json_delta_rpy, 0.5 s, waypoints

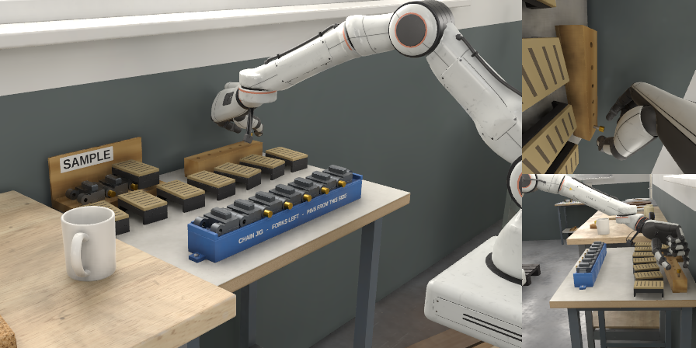R 882 -101 91, 21 -79 -57, 97 26 -1, 24, tips 21 34 176, 21 98 178, 9 62 106, -14 57 94, -30 56 85. Base. Camera -282 1168 538, 62 -71 -32, -75 -66 2

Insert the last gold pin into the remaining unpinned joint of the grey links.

{"arm": {"position": {"x": 4.1, "y": -15.2, "z": -11.1}, "rotation": {"roll": 0.0, "pitch": -0.1, "yaw": 0.1}, "grip": 0.09, "thumb": {"thumb_x": 0.1, "thumb_y": 7.6, "thumb_z": -1.0}, "index": {"index_x": 0.5, "index_y": -10.8, "index_z": -0.8}, "middle": {"middle_x": 0.2, "middle_y": 0.4, "middle_z": -0.5}, "ring": {"ring_x": 0.0, "ring_y": 0.0, "ring_z": -1.0}, "little": {"little_x": -0.4, "little_y": 0.0, "little_z": -0.4}}, "base": {"forward": 0.1, "left": 0.0, "turn_left": 0.0}}
